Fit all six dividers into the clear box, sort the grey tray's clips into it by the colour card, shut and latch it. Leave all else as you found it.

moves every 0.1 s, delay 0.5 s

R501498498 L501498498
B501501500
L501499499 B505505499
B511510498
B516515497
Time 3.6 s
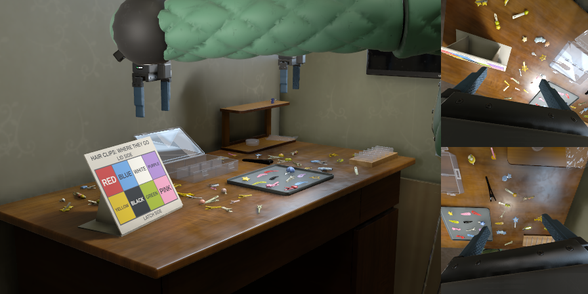C512 R556557738500600500542500591110e673451721 L458557623500600500542500591110e473503497

B520519497
L499499498 B524522497
B527525496
B529528495
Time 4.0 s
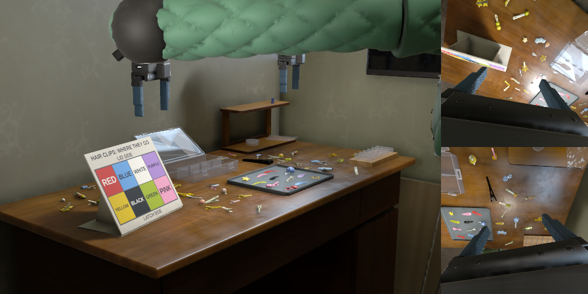C512 R555557738500600500542500591110e672451721 L457557623500600500542500591110e472503496

B530528495
B529527496
B528526496
B525524496
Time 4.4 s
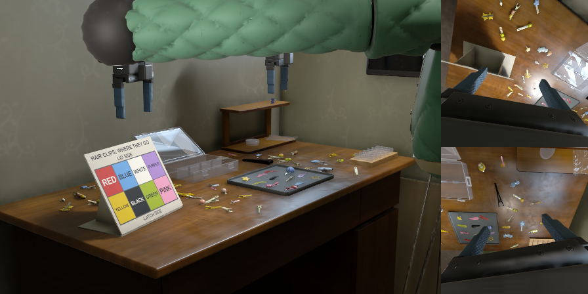C512 R545557735500600500543500590110e662451717 L445557621500600500543500590110e461503494

B521520497
B517516498
B513512498
B507507499
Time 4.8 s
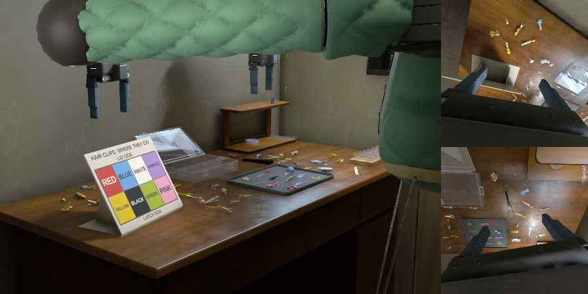C512 R530557731500600500545500589110e646451710 L428557618500600500545500589110e440503491

hold
hold
hold
hold
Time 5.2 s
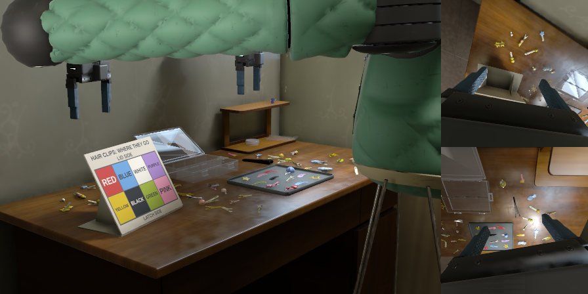C512 R522557728500600500545500589110e639451707 L419557617500600500545500589110e431503490

hold
hold
hold
hold
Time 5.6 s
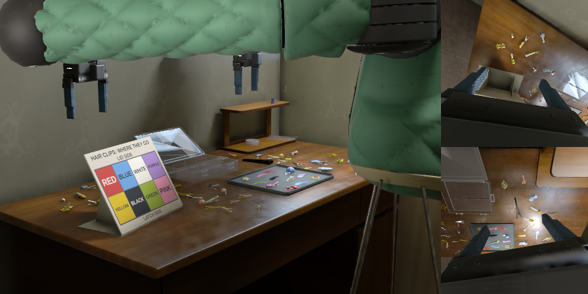C512 R521557728500600500545500589110e637451707 L418557617500600500545500589110e429503490

hold
R501496498 L501496498
R500492498e487493501 L500492498e501497508
R500486498e487487502 L500487499e501491508
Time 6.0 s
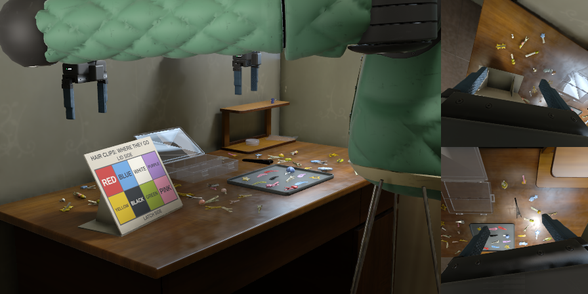C512 R520557728500600500545500589110e636451707 L418557616500600500545500589110e429503489

R501481499e488482502 L501482499e501486508
R502478499e489480502 L501479498e501483508
R502474498e489478501 L501475498e501481508
R501471498e489477501 L501471499e501480509
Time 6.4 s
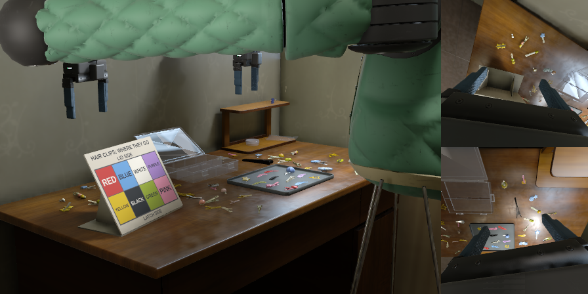C512 R521556728500600500546500589110e637450706 L418556616500600500545500589110e429502489

R501472499e489476501 L501472499e501480509
R501474499e488477501 L500475498e501480508
R501477499e488479501 L500479498e501482508
R501479498e488480502 L500480499e501484508
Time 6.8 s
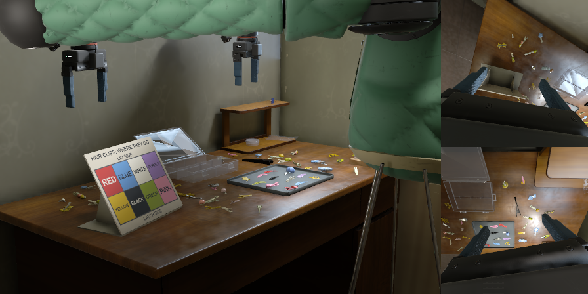C512 R521548728500600500545500589110e637444707 L418549616500600500545500589110e429496489

R501479498e488479502 L501479499e501483509
R501476499e488477502 L501477499e501481508
R501475499e488477501 L501476498e501481508
R501476498e488478501 L501477498e501483508
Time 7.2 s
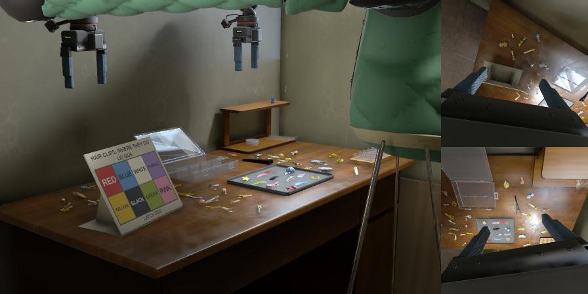C512 R521537728500600500545500589110e637434706 L418538616500600500545500589110e429486489

R501479498e487480502 L500479498e501484509
R501478498e487479502 L500479498e501483509
R501477499e487478501 L501478499e501482509
R501478499e488479501 L501478499e501483509
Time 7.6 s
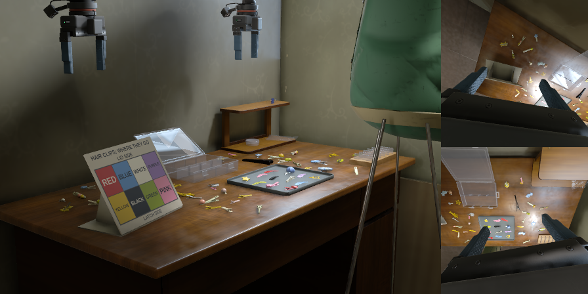C512 R521528728500600500545500589110e637425706 L418529617500600500545500589110e429477489

R502479498e488481502 L501479498e501484509
R502477498e488479502 L500477498e501483509
R501476498e487477501 L501477498e501481509
R501478498e486479501 L501480498e501484509
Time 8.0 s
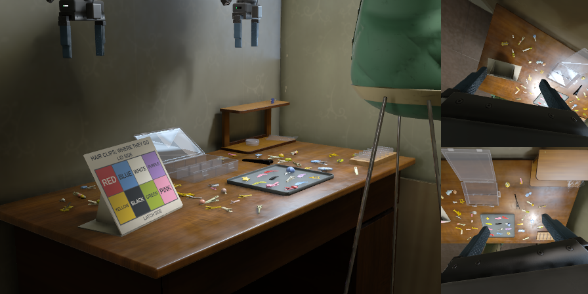C512 R520520728500600500545500589110e637416706 L418520617500600500545500589110e429468489

R501479498e487481502 L500480498e501485509
R501478499e487480502 L500478499e501483509
R501478499e487479502 L501478499e501482510
R502481498e486479502 L501482498e502485509
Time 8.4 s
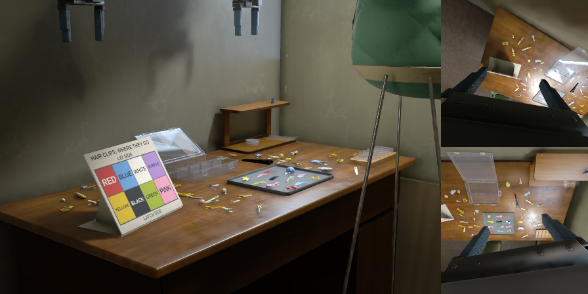C512 R521510728500600500545500589110e637405706 L418510617500600500545500589110e429457489

R502486498e485482502 L501486498e502488509
R501491498e485489502 L501492498
hold
hold
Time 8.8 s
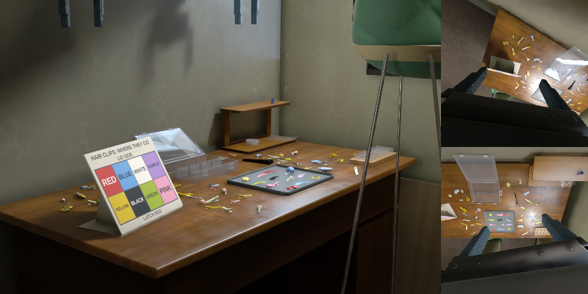C512 R520502728500600500545500589110e637399706 L418503617500600500545500589110e429450489

hold
hold
R502497498
hold
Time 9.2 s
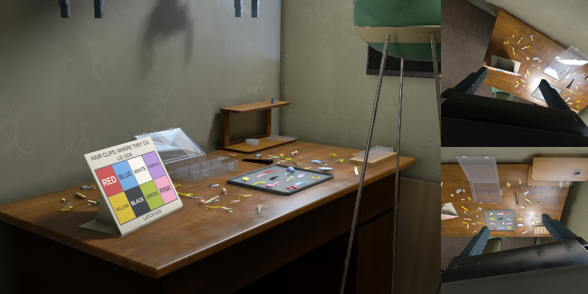C512 R521498728500600500545500589110e637392707 L418499616500600500545500589110e429444489

R502498498
R503499499
R505500500
R506501501e494507503
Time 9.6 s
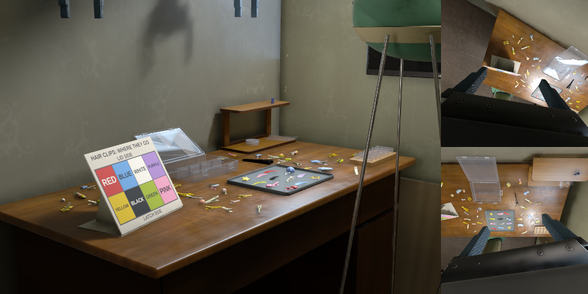C512 R520498728500600500545500589110e637392707 L418499617500600500545500589110e429444489

R508503502e496511504
R509504502500499501500e498511504
R510504502e499511504
R512506503e500513504
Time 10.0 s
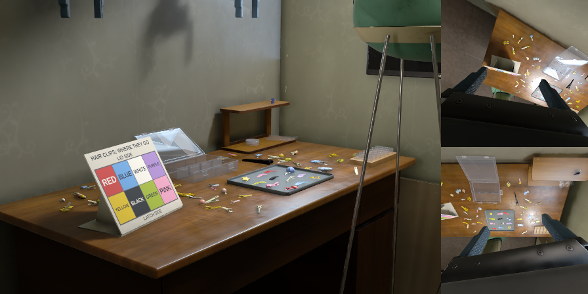C512 R521499728500600500545500589110e638393707 L418499617500600500545500589110e429444489

R514507503e502515504
R515508504500500501500e504515503
R516509504e505517503
R517511504e506519503
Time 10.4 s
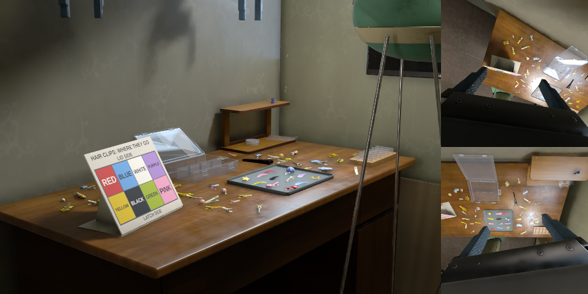C512 R524501730499600499545501589110e643399708 L418498617500600500545500589110e429444489

R519512505500499501500e508519502
R520513505e510519501
R521514504500500501500e509523501
R522515504e509520500
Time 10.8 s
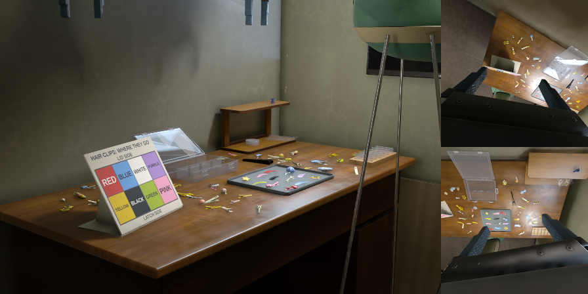C512 R530505732498600499545501590110e650408708 L418499617500600500545500589110e429444489

R524517504500500501500e510523499
R523516503e513520497
R525518502500501501500e514520496
R525518502e512520495
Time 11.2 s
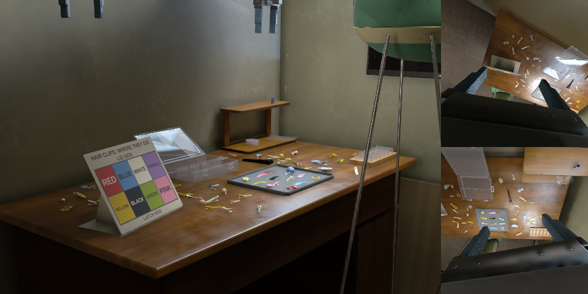C512 R538512735497600499544502590110e660421708 L418498617500600500545500589110e429444489

R526520501500501501500e513520494
R526521500e514519493
R527521500501501501500e513518492
R527522499e511518492
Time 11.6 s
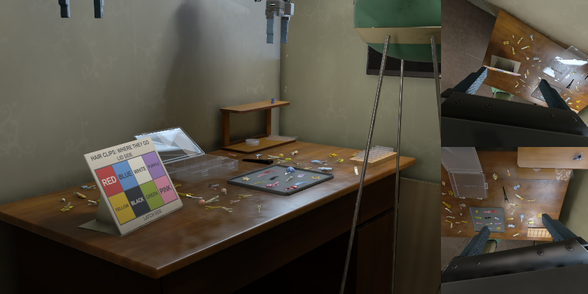C512 R547520737495600499544503590110e670437705 L418499617500600500545500589110e429444489

R526522498501502500500e513519490
R527524496e513523488
R526523495500502500500e512524487
R527524495500502500500e512527485
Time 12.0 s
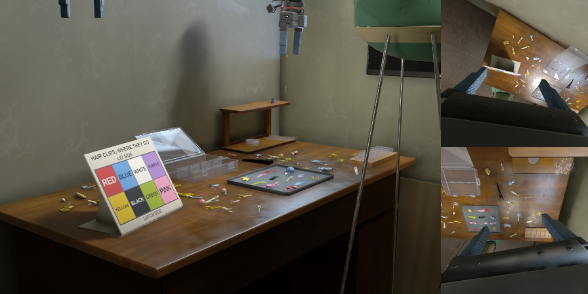C512 R557529738494600499545504589110e679450701 L418498617500600500545500589110e429444489

R526523494501502500500e511527484
R526524492501502500500e511529482
R526523492500503500500e510530480
R525522492500503500500e508530480
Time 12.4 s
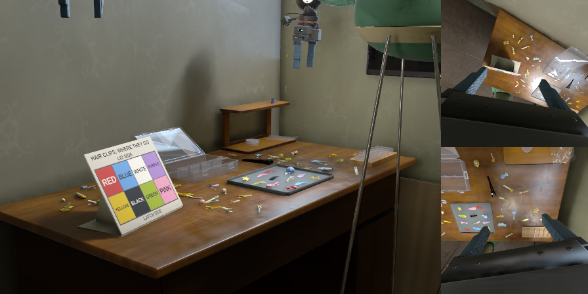C512 R568539738493600500547503588110e688464693 L418498617500600500545500589110e429444489

R524522491501503499500e508529479
R525523489500503499500e507530477
R524522488500503499500e506529477
R523521488500503499500e505528477
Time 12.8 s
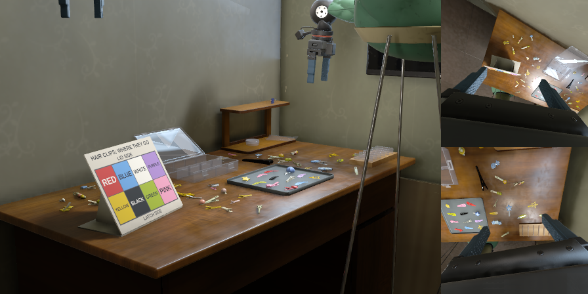C512 R581552736493600501551503586110e698483680 L418498617500600500545500589110e429444489

R522520488500503499500e503527477
R521519488500503499500e502526477
R519517488500503499500e501523479
R519516487500503498500e500522480
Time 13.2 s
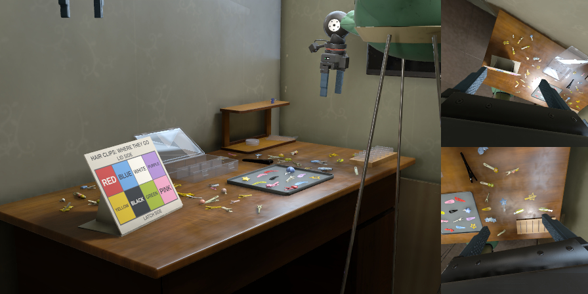C512 R590560733494600501554502584110e703492671 L418498617500600500545500589110e429444489

R518515487500502498500e500520480
R516515487500502499500e499519481
R514513488500502499500e498517483
R514511489500502499500e498516485
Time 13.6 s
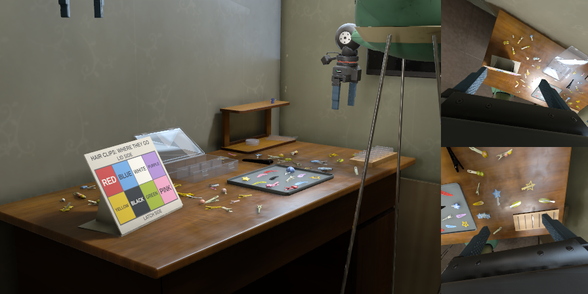C512 R599570728495600501558502581110e707504658 L418498617500600500545500589110e429444489

R512509490500502499500e497514487
R511509490499502499500e497512489
R509507491499502499500e496510491
R508506493e496509493
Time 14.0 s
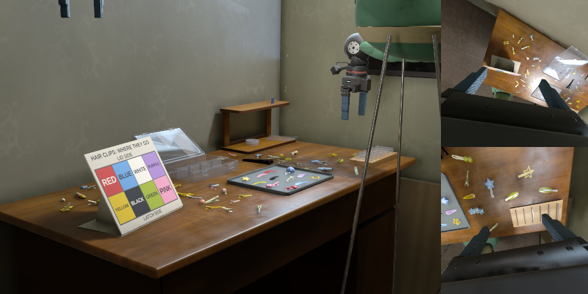C512 R606577723497600501561501579110e709513647 L418498617500600500545500589110e429444490

R506505494500501499500e497507495
R505503495e497506498
R504501496
hold
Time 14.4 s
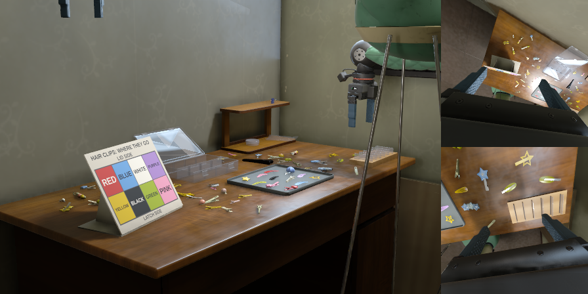C512 R611582719499600500563501577110e709518639 L418498617500600500545500589110e429444490

hold
hold
hold
hold
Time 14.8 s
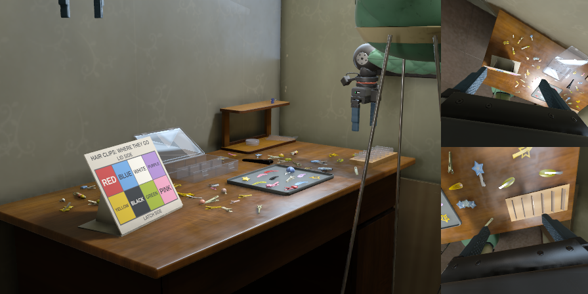C512 R613584717500600500564500577110e710522635 L418499617500600500545500589110e429444490

R500497497
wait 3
R501509499500501500460
R500521499500501500460
R500530499500500500460
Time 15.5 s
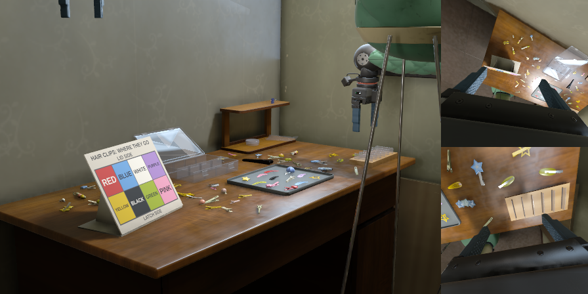C512 R613584717500600500564500577110e710521634 L418498617500600500545500589110e429444490

R500532500501500500460
R501527500501500500460
R500517499500500501460
R500507499500500501471
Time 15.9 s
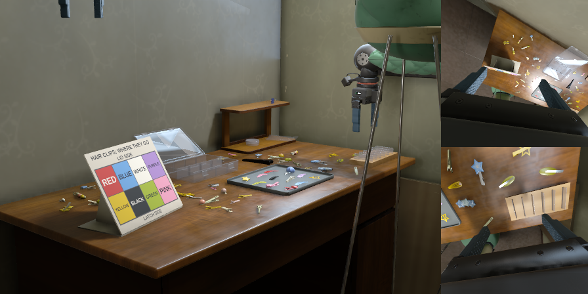C512 R614587717500600500565500576106e709523634 L418498616500600500545500589110e429444490

hold
hold
hold
hold
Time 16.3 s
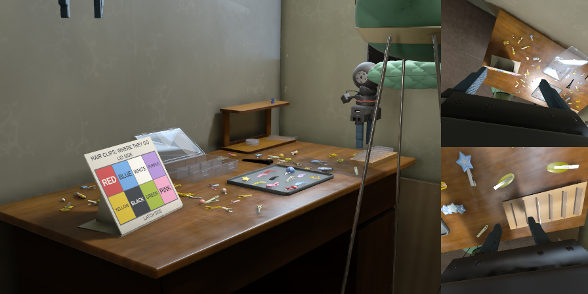C512 R613600717500600500565500576034e706526633 L418499617500600500545500589110e429444490

R500504499
R500508499
R500510498
R500510499
R501508499
